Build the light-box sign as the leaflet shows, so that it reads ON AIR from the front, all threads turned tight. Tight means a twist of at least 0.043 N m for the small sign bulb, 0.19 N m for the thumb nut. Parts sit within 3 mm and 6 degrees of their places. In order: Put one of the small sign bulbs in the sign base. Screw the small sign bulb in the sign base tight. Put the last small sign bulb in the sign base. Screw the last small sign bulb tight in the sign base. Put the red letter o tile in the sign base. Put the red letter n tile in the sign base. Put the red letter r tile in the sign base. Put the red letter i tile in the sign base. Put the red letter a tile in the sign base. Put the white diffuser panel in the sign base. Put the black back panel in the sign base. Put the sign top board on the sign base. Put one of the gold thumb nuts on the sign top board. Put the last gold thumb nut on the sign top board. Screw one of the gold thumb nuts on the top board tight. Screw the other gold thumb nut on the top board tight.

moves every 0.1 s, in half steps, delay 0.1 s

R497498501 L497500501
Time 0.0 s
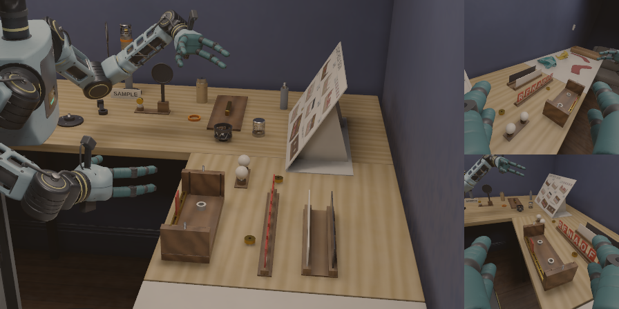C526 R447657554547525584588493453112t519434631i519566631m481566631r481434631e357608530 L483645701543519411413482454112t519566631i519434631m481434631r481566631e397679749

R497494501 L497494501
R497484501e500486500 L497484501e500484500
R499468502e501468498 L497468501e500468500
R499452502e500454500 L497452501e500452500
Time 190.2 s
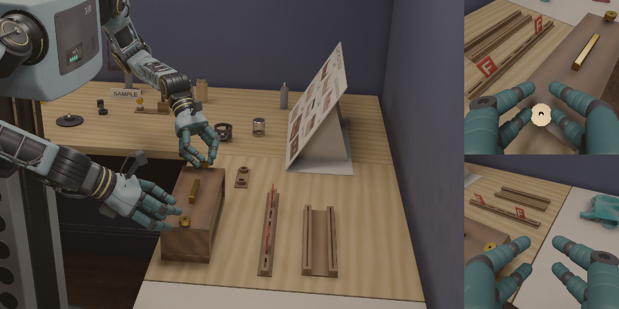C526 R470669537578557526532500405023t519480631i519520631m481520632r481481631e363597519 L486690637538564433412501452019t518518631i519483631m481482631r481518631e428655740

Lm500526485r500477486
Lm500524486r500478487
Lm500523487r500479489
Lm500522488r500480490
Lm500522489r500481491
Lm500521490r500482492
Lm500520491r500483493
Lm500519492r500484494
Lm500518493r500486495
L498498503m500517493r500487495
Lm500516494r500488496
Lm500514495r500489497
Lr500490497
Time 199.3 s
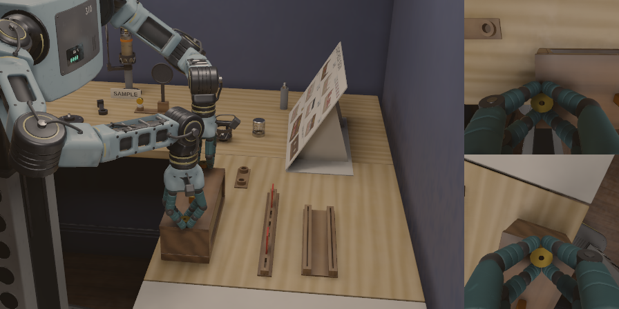C526 R477693570500600500401500483000t519491631i519507632m481508632r481492631e414628528 L485693639500600501483500402000t519506631i519492631m481494631r481507631e469646713

R497500501500640500500t500511495i500485492m500482492r500512493 L497498501500640500500t500487494i500520490m500520489
R497498501500648500500t500513493i500481489m500479488r500517490 L496496503500648500500r500482491
R497498501500650500500t500512494m500480489r500517491 L496498503500650500500t499491496m500518490r500482491
R499498502500650500500i500485491 L498498503500650500500
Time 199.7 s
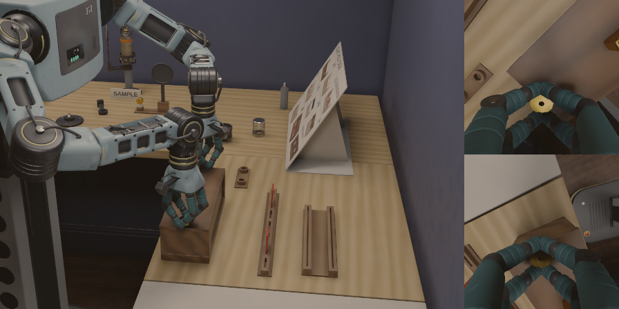C526 R477693570500600500420500560000t519496629i519502630m481505631r481494630e413631528 L485693639500600501416501445000t519502629i519495630m481497630r481505630e473641714

R499498502500650500500 L498498503499648502500e520466505
R499498502500650500500 L497498501499648502500
R499498502499648502500e500516509 L496498503499650502500
R497498501499648502500 L496498503500650500500
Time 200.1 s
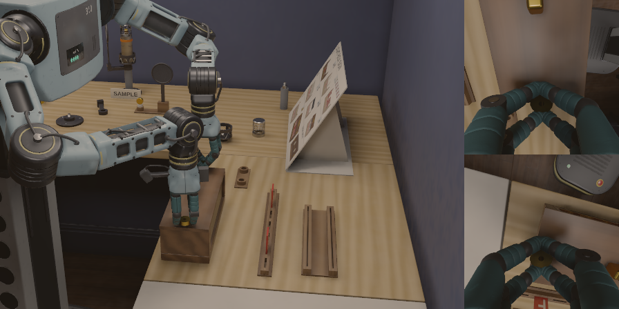C526 R477693570500600500497500600000t519496629i519503630m481505631r481494630e411635530 L485693639500600500405500530000t519502629i519494631m481498630r481504630e476636715

R497498501500650500500 L497498501500650500500
R497498501500650500500 L497498501500650500500
R497498501500650500500 L497498501500650500500e515470497
R497498501500650500500 L496498503500648500500
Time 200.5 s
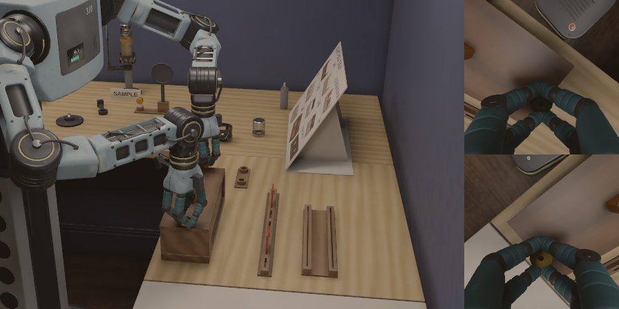C526 R477693570500600500576500565000t519496629i519503630m481504631r481494630e410638531 L485693639500600500464501593000t519502629i519495631m481498630r481504631e479631715

R497498501500650500500 L496498503500648500500
R497498501500650500500 L497498501500650500500
R497498501500648500500 L497498501500650500500
R496498503500648500500 L496498503500650500500
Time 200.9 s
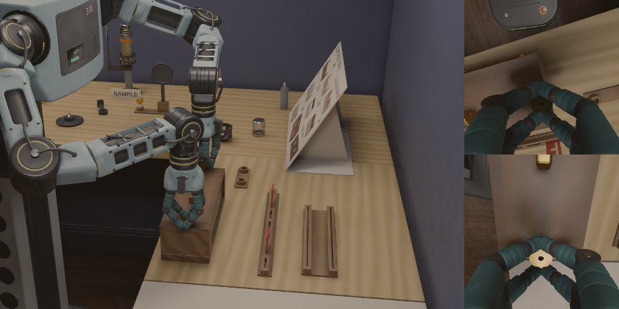C526 R477693570500600500598500481000t519496629i519503629m481504631r481494630e409643534 L485693639500600499550501586000t519502629i519495631m481498630r481505631e481627715

R496498503500650500500 L496498503500650500500e511472492
R496498503500650500500 L498498503501650498500
R496498503499650502500 L498498503501650498500
R496498503499650502500e498530533 L498498503500648500500
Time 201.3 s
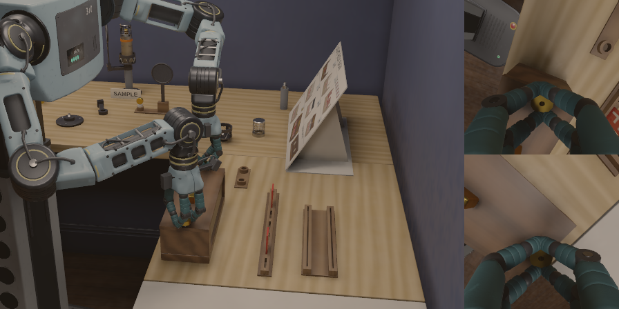C526 R477693570500600501547500412000t519496629i519503629m481504631r481494630e407649539 L485693639499600500599501515000t519502629i519495631m481498630r481505631e482622714

R498498503497650501500 L499498502500648500500
R498498503498648499500 L499498502500650500500
R498498503498648499500 L499498502500650500500
R498498503500622500500t499507497i500487493m500483491r500514493 L499498502500622500500t499493497i500516492m500514492r500483491
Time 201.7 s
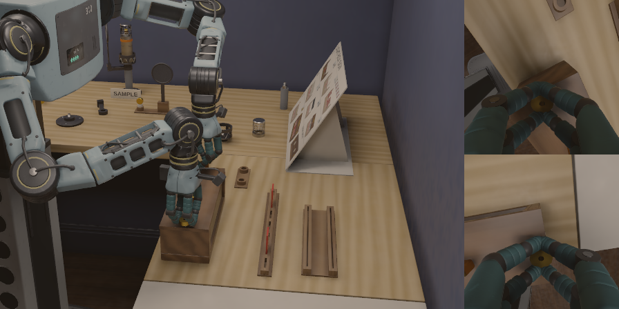C526 R477693570500600500461500408000t519496629i519502629m481504631r481494630e406654545 L485693639499600500574501432000t519502629i519495631m481498630r481506631e484619713

R499498502500574500500t499500499i500496497m500493496r500506497 L497498501500574500500t499501499i500506496m500504497r500493495
R498498503498504499500t499493501i500508501m500505499r500496500 L497498501498504499500t499509501i500495499m500492500r500505499
R498498503498434499500t500490502i500512502m500509500r500492501e507480472 L497498501498436499500t500512502i500490501m500488501r500509500e499502502
R498496503498386499500t500490502i500513502m500509500 L497498501500386500500t500512502i500489501m500487501r500510501
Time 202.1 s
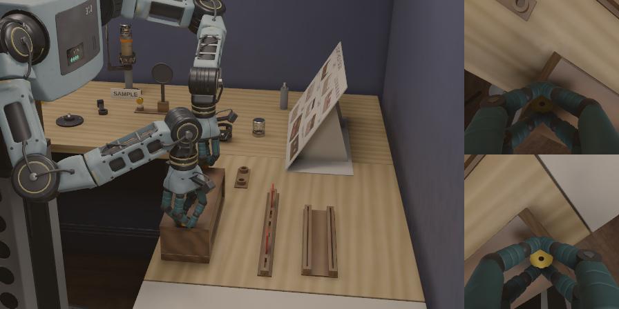C526 R477693570500600500432500427000t519493629i519505629m481507630r481492630e405658550 L485693639499600500546500411000t519506629i519494630m481496630r481506630e484618712

R497498501500362500500t500493502i500511502m500508501 L497498501500362500500t500510502i500490502m500489502r500509502
R498498499500354500500t500498501i500506501 L499500502500354500500t500503501i500495501m500495501r500504501
R498500499502352501500i500501500m500501500 L499500502500352500500t500499500i500499500m500499500r500501500
R497498501502350501500t500501500i500498500 L499500502500350500500i500501500m500501500r500499500
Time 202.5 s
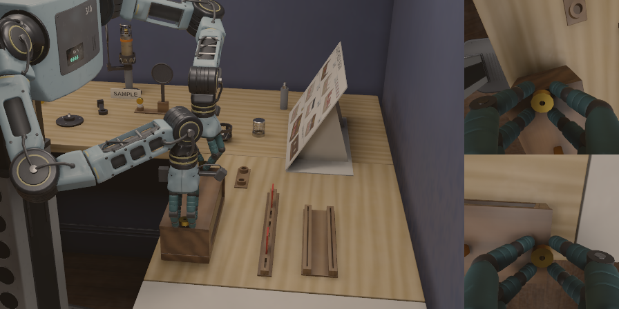C526 R477693570500600499505499400016t519485632i519516631m481515631r481486631e407653543 L485693639500600500596500471016t519516632i519484631m481484631r481515631e483620713

R497498501502350501500m500499500 L497500501500350500500e495516502
R497498501501350498500 L497498501500350500500m500501500
R498498499501352498500 L497498501500350500500i500501500
R500498500500352500500 L499498502500350500500
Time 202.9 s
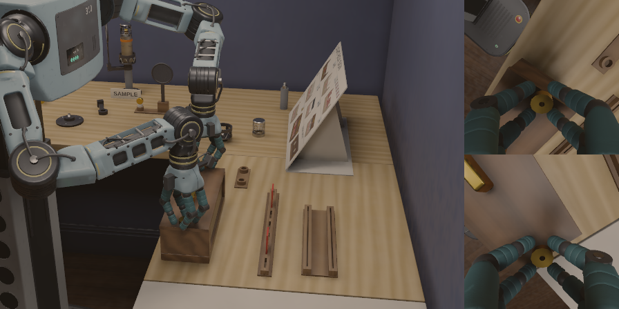C526 R476693570500600500581500442013t519485632i519514631m481514631r481486631e408647537 L485693639500600500582500557013t519514631i519485631m481485631r481514631e482623714

R499498502500352500500 L499500502500352500500
R499500502500350500500 L499500502500352500500
R497500501500350500500 L497500501500350500500e490522501
R498498499500350500500 L497500501500350500500
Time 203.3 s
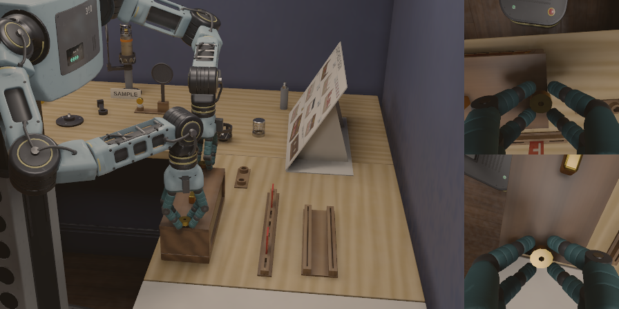C526 R477693570500600500596500527013t519485632i519514631m481514631r481486631e409642534 L485693639500600500507500600012t519514631i519486631m481485631r481514631e480628715

R497498501500352500500 L497500501500350500500
R499498502500352500500 L499500502500352500500
R497498501500350500500 L499500502498352499500
R499498502500350500500t500506499i500495500m500495500r500504500 L499500502499350497500t500495500i500505500m500505500r500494500e488524500
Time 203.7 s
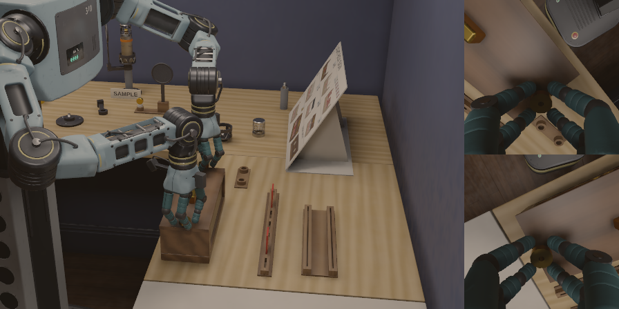C526 R477693570501600500540500592013t519485632i519514631m481514631r481486631e410637531 L485693639500600500427500568012t519514631i519486631m481485631r481514631e478632715

R497498501500350500500 L497498501500350500500
R500498500500378500500t500506500i500495500m500495500r500504500e511478492 L497498501500378500500t500495500i500505500m500505500
R498498499500426500500t500505500i500495500m500495500r500504500 L497498501500424500500t500495500i500505500m500505500r500494500
R497500501500468500500t500504500i500495500m500495500r500504500 Lt500495500i500505500m500505500r500495500
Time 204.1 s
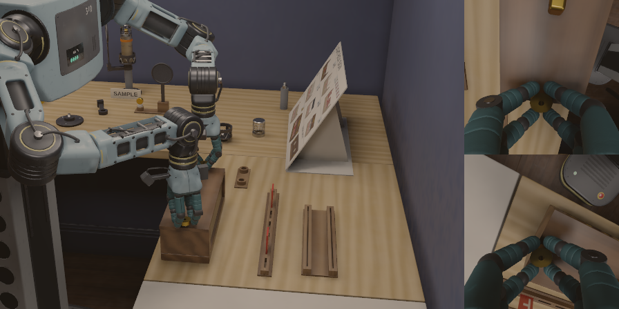C526 R477693570500600500461500592002t519491631i519510631m481510631r481489631e412634529 L485693639500600500400500494002t519509631i519490631m481490631r481509631e476636715

Rt500504500i500495500m500501500r500504500 Lt500496500i500505500m500505500r500499500
Rm500501500r500505500 Lt500495498i500508497m500508497r500492497
R499500502t500503499i500495498m500495498r500503499 Lt500490495i500516492m500515492r500484492
R499500502500508500500t500507496i500488494m500487495r500510495 L498500503500510500500t500486493i500522488m500521489r500478488
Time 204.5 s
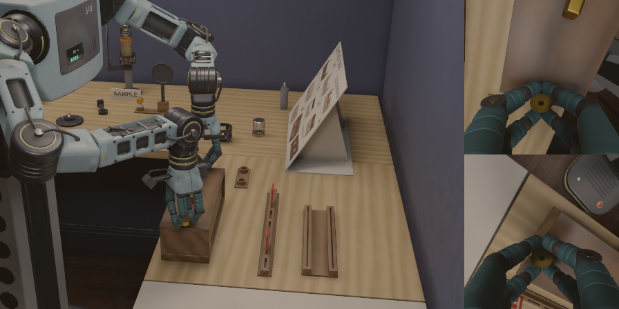C526 R477693570500600501454500589000t519494632i519507632m481509631r481492631e412633529 L485693639500600500401500486000t519506631i519493632m481493631r481507632e475637715

R498500503500550500500t500511494i500481490m500481491r500516491 L498500503500550500500t500489494i500518490m500517491r500482490
R499500502500596500500t500514493i500479488m500479489r500519490 L498500503500598500500t499491496i500515493m500514493r500485493
R499498502500632500500 L499500502500632500500t499490495i500517491m500515492r500484491
R497498501500644500500t499511495m500484491r500515492 L498498503500646500500t499489495i500519490m500517491r500482490
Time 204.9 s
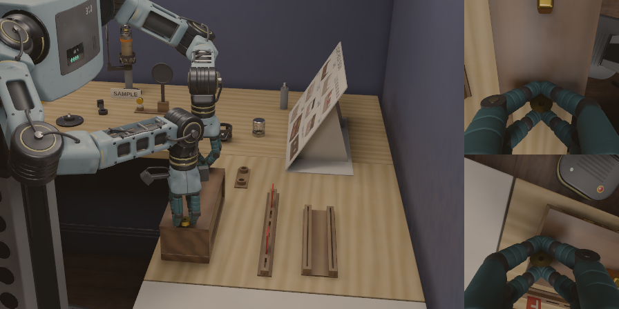C526 R477694570500600501487499599000t519497630i519503630m481503629r481496629e412634529 L485693639500600500402500521000t519504630i519493631m481494631r481505631e476636715

R497498501499648502500 L499498502500648500500t500488494i500521489m500519490r500480489e516470500
R497498501499650502500 L499498502500648500500
R497498501500650500500 L499500502500648500500
R497498501498650499500i500482490 L499498502500650500500
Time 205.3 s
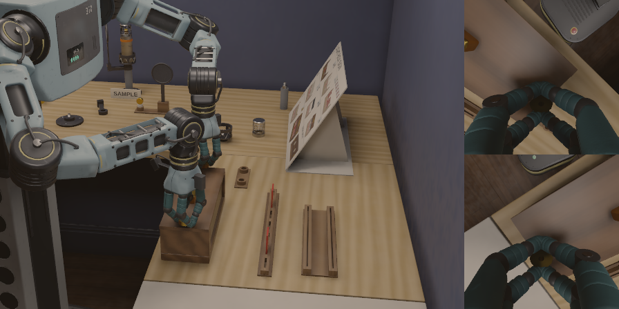C526 R477693570500600500568500573000t519496630i519504630m481503630r481496630e411638531 L485693639500600500454500589000t519502630i519496631m481496630r481503630e478631715

R497498501500650500500 L499498502500650500500e514472496
R499498502500650500500m500483491e496524516 L497498501500650500500
R497498501500650500500 L497498501500650500500i500519489
R499498502498650499500 L496498503500650500500
